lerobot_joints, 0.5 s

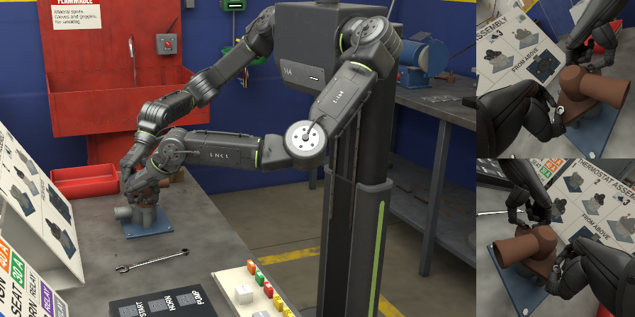R joints 35 35 -51 92 38 -55 33, 557 -126 78, -5 16 -99, 97 25 0, 6, tips 14 26 91, 15 53 91, 5 37 62, -8 34 55, -18 33 50. L joints 44 11 -53 69 46 -54 7, 586 -21 77, -10 -15 -98, -81 58 0, 6, tips 14 -26 90, 15 -53 92, 5 -36 62, -8 -34 55, -18 -33 50. Torso joints 859. Base. Camera 991 1117 624, -48 -81 -34, -86 51 1
{"right_j1.pos": 35.3, "right_j2.pos": 35.1, "right_j3.pos": -51.1, "right_j4.pos": 92.4, "right_j5.pos": 37.6, "right_j6.pos": -54.5, "right_j7.pos": 33.1, "right_grip.pos": 8, "right_thumb_x.pos": 14.4, "right_thumb_y.pos": 26.0, "right_thumb_z.pos": 90.6, "right_index_x.pos": 15.0, "right_index_y.pos": 53.0, "right_index_z.pos": 91.3, "right_middle_x.pos": 5.1, "right_middle_y.pos": 36.5, "right_middle_z.pos": 62.0, "right_ring_x.pos": -8.3, "right_ring_y.pos": 33.5, "right_ring_z.pos": 55.3, "right_little_x.pos": -17.6, "right_little_y.pos": 33.3, "right_little_z.pos": 49.8, "left_j1.pos": 44.2, "left_j2.pos": 11.3, "left_j3.pos": -52.6, "left_j4.pos": 68.7, "left_j5.pos": 45.8, "left_j6.pos": -54.0, "left_j7.pos": 6.9, "left_grip.pos": 8, "left_thumb_x.pos": 14.2, "left_thumb_y.pos": -25.8, "left_thumb_z.pos": 90.2, "left_index_x.pos": 14.7, "left_index_y.pos": -52.9, "left_index_z.pos": 91.7, "left_middle_x.pos": 5.1, "left_middle_y.pos": -36.2, "left_middle_z.pos": 62.4, "left_ring_x.pos": -8.0, "left_ring_y.pos": -33.8, "left_ring_z.pos": 55.2, "left_little_x.pos": -17.9, "left_little_y.pos": -32.7, "left_little_z.pos": 49.6, "t1.pos": 859.2, "forward.pos": 0.0, "left.pos": 0.0, "turn_left.pos": 0.0}

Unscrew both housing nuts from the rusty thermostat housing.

{"right_j1.pos": 35.3, "right_j2.pos": 35.0, "right_j3.pos": -51.1, "right_j4.pos": 92.2, "right_j5.pos": 37.5, "right_j6.pos": -54.6, "right_j7.pos": 33.1, "right_grip.pos": 7, "right_thumb_x.pos": 14.0, "right_thumb_y.pos": 26.5, "right_thumb_z.pos": 90.8, "right_index_x.pos": 14.6, "right_index_y.pos": 52.7, "right_index_z.pos": 91.6, "right_middle_x.pos": 5.0, "right_middle_y.pos": 36.7, "right_middle_z.pos": 61.7, "right_ring_x.pos": -8.4, "right_ring_y.pos": 33.5, "right_ring_z.pos": 55.3, "right_little_x.pos": -17.3, "right_little_y.pos": 33.3, "right_little_z.pos": 50.0, "left_j1.pos": 41.9, "left_j2.pos": 14.4, "left_j3.pos": -52.3, "left_j4.pos": 74.4, "left_j5.pos": 44.9, "left_j6.pos": -55.0, "left_j7.pos": 8.7, "left_grip.pos": 6, "left_thumb_x.pos": 14.6, "left_thumb_y.pos": -26.4, "left_thumb_z.pos": 90.4, "left_index_x.pos": 14.7, "left_index_y.pos": -52.6, "left_index_z.pos": 92.1, "left_middle_x.pos": 5.0, "left_middle_y.pos": -36.3, "left_middle_z.pos": 61.7, "left_ring_x.pos": -8.0, "left_ring_y.pos": -33.8, "left_ring_z.pos": 55.3, "left_little_x.pos": -17.5, "left_little_y.pos": -32.7, "left_little_z.pos": 49.4, "t1.pos": 859.2, "forward.pos": -0.1, "left.pos": 0.0, "turn_left.pos": -0.1}
